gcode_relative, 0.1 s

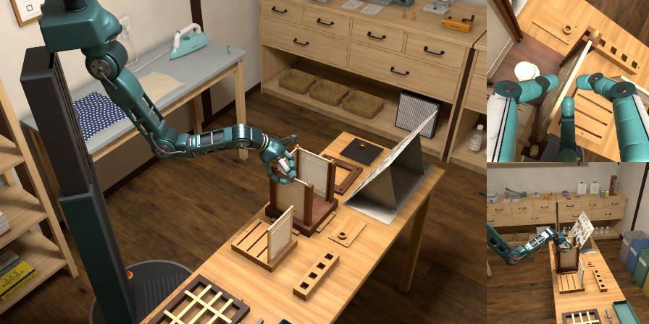R 605 -189 226, 42 -40 -81, -75 -66 -7, 27, tips 0 -23 152, 18 10 152, -19 11 152. Base. Camera 201 -1474 1407, 15 76 -63, 97 -23 -5

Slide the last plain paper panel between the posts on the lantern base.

G91 G1 X-1.3 Y-0.6 Z13.1 A0.5 B-0.1 C-0.5 S27.9
